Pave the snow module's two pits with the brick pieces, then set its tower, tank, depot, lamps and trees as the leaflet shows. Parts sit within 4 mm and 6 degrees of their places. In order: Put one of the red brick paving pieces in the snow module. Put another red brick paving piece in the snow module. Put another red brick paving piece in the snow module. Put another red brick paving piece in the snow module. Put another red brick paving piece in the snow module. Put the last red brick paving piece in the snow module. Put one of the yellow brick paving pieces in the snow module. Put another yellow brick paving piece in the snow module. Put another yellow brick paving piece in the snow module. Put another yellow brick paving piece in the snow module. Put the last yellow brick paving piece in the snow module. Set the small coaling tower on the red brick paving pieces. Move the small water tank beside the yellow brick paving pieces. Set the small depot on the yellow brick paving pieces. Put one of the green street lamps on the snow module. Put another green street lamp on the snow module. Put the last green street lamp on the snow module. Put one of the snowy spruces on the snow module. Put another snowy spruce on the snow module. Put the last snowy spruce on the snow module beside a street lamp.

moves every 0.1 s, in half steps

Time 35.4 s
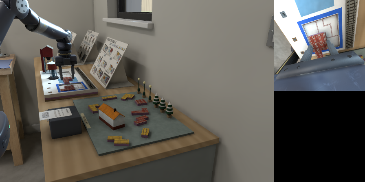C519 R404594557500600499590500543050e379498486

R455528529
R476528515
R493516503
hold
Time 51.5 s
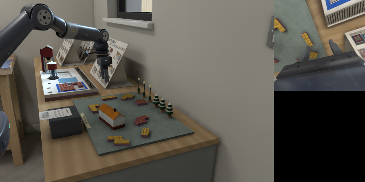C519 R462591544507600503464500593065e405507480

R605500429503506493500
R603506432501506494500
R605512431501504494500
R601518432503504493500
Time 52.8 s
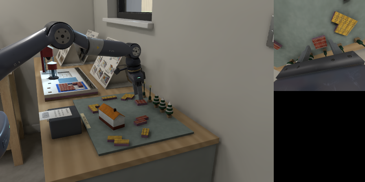C519 R504604518515599505470500595065e427523468

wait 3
R498512498500500500494
R498524498
R498526498
R500520498
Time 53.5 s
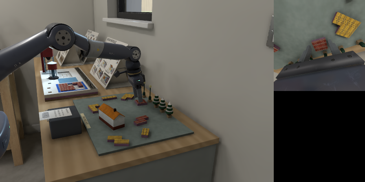C519 R503607518515599505470500595059e428524468

R500514498
R500508498
hold
hold
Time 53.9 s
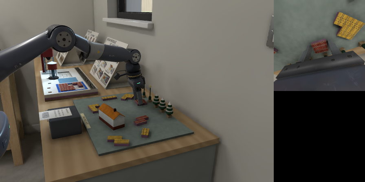C519 R503611518515599505470500595059e428526469

hold
R498498498500500500484
hold
hold
R500498498
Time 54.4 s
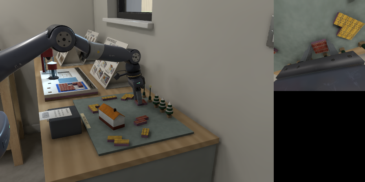C519 R503610518515599504470500595050e428526469

hold
hold
R498482498
R492464500
R471450510
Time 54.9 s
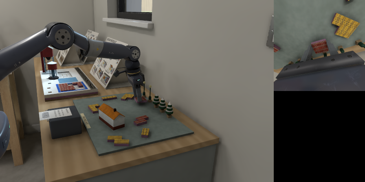C519 R502606518515599505470500595050e427523468

R445446521500498500500
R419448534500496500500
R404458541500496500500
R394468543500496500500
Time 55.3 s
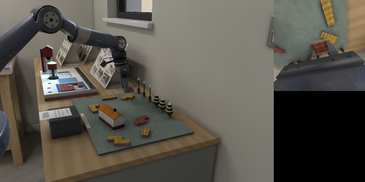C519 R484596526516599505468500595050e417509470

R392476543500496500500
R392480543500496502500
R392484545500496502500
R392488545500496500500
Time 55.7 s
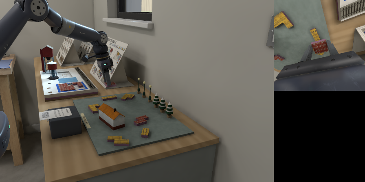C519 R460592537515599505465500594050e404499473

R391490545500496500500
R392494543500496500500
R392500545500496500500
R394506544500496500500
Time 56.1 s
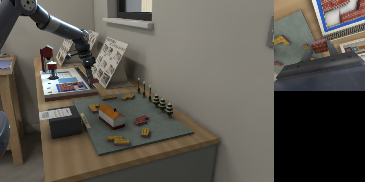C519 R437592547516599505462501592050e392494477

R400512539500496502500
R413518535502496502500
R432524527
R458528516500498500500
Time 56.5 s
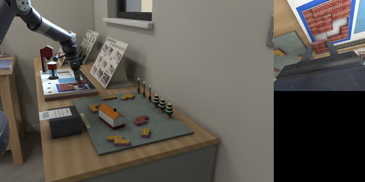C519 R420596554515599506460501592050e384495482

R479526508
R492514501
R498502498
hold
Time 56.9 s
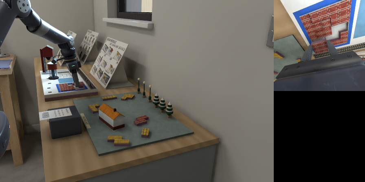C519 R418600555515599506459501591050e383497484

R500498498
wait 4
R500500498
R499504496502500502500
R499508496
R501508496
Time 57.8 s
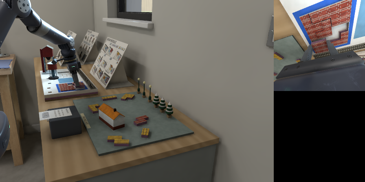C519 R418601555514599507459500591050e383497484

R500508498
R500506498
R500506498
R500506498
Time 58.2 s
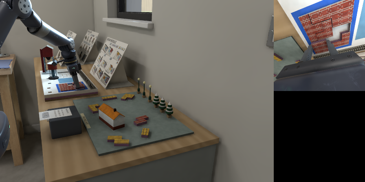C519 R418602555514599507459500591050e383498484

R500506498
R500506498
R499506496
R499506496
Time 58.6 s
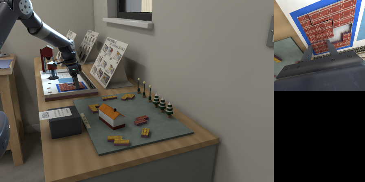C519 R418604555514599507459500591050e384498485

hold
hold
hold
R500498498500500500510
R500498498500500500509
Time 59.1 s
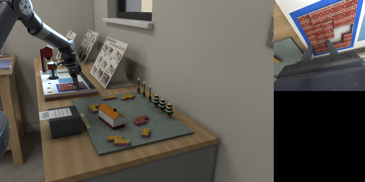C519 R418605555514599507459500591050e384499485

hold
hold
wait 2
R501482496
R506464491500500500506
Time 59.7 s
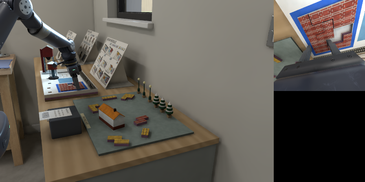C519 R418604554514599507459500591059e383498484

R527454470500498500500
R550454450498498502500
R569460432499498504500
R578472420499496504500
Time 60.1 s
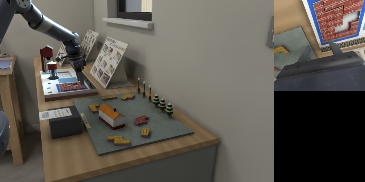C519 R428594545513599506458500591065e387492476

R582480415498494502500
R585482413496496503500
R584488415497496505500
R584492415497496505500
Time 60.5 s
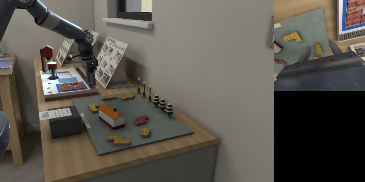C519 R446591527509599505455500589065e395488466

R585494413496496503500
R584496415496496503500
R586500415497496505500
R584504415497496505500
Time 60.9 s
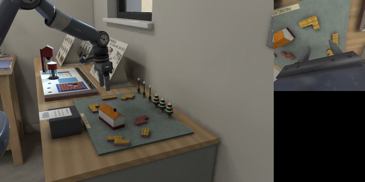C519 R465591508506600504452500588065e405489459

R586506415498496502500
R584506415498496502500
R584510415496496503500
R584514415496496503500
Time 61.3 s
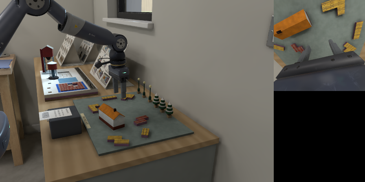C519 R485592489503600502449500586065e416495452

R582520417496496503500
R576524420496496503500
R565530433498498502500
R549532448498498500500
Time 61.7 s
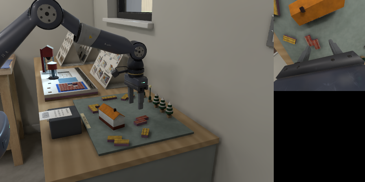C519 R502598472500600501446499584065e428505445

R531532468
R515528485500500500500
R505516493
hold
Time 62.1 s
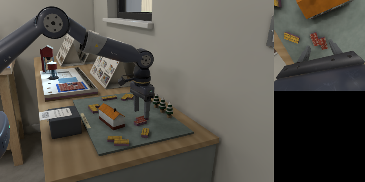C519 R506604468500600500446500584065e433510444

hold
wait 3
R498498500
hold
hold
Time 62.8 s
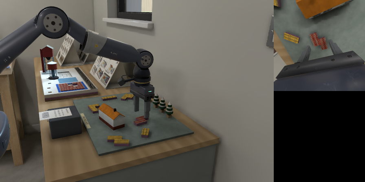C519 R506604468500600500446500584065e433510444

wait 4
R498512498500500500494
R498524498
R498526500
R498518500
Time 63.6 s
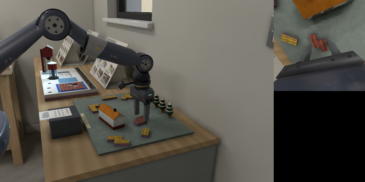C519 R506608468500600500446500584059e434512444

R498512498
R498508498
hold
hold
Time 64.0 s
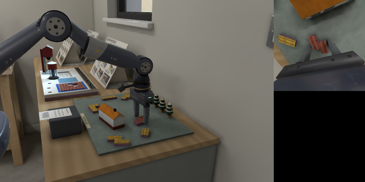C519 R506611468500600500446500584059e434513444

hold
R500500498500500500484
hold
hold
hold
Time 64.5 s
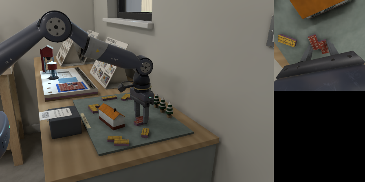C519 R506611468500600500446500584051e434513444

hold
hold
R498478500500500498504
R493460505
R470448526500508500500
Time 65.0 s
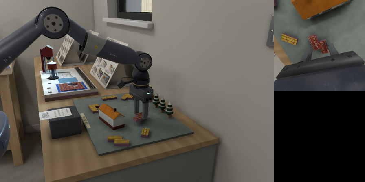C519 R505605469500600500447500585050e433511445

R446448549500520502500
R430452570500532500500
R421464578500538500500
R416472583502542500500
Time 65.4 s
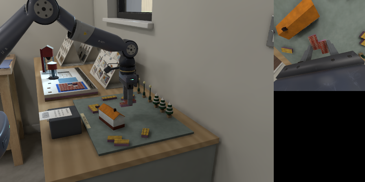C519 R489596485500600500470501595050e422500450

R414476585502544500500
R414480583500544502500
R414482583500544502500
R414486583502544500500
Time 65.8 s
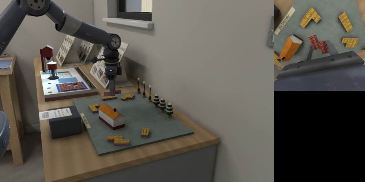C519 R470592504500600499503501600050e412494458

R414488585502546500500
R416490583502546500500
R414490585500546500500
R414492585500544502500
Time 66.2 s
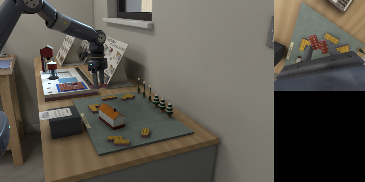C519 R452590524500600499537501593050e402492466

R414496585502544502500
R416500583502546500500
R414500583502546500500
R414502583502544500500
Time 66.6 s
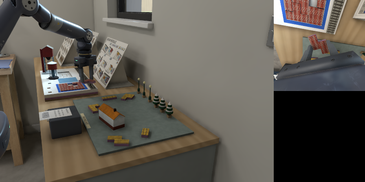C519 R435591540500600499563500578050e394495476

R416506583502544500500
R418510583502544502500
R418516581500542502500
R430522568500536500500
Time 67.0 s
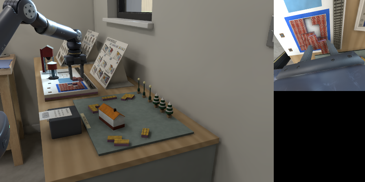C519 R417593559500600499585501553050e386502487

R443526556502528500500
R464528535502516500500
R479526518
R493516505
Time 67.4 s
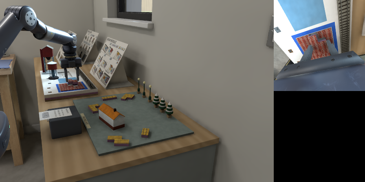C519 R408600568500600499591500541050e383509493

R498504500
R500498498
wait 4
R501496496
hold
hold
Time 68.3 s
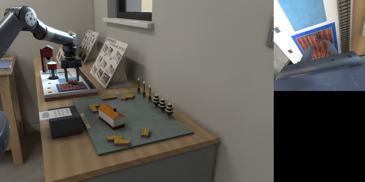C519 R408600568500600499591500541050e383509493

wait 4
R500500498
R500504500
R500508500
R500508498
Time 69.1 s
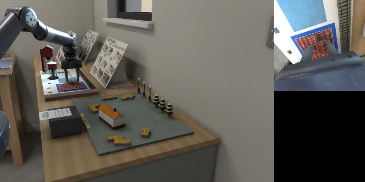C519 R408601569500600499591500541050e383510494

R499506496
R500506498
R500508498
R500508498
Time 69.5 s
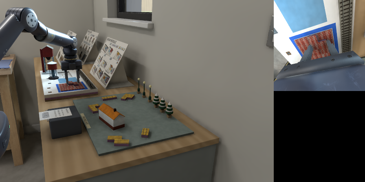C519 R408603569500600499591500541050e383511494

R500504498
R498502498
R498500498
hold
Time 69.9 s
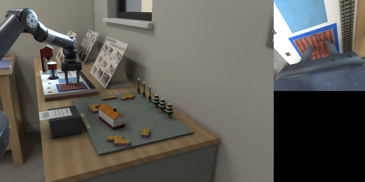C519 R408604569500600499591500541050e383511495

hold
R500498498502500500510
R500498498502500500509
R500498498500500500500
hold
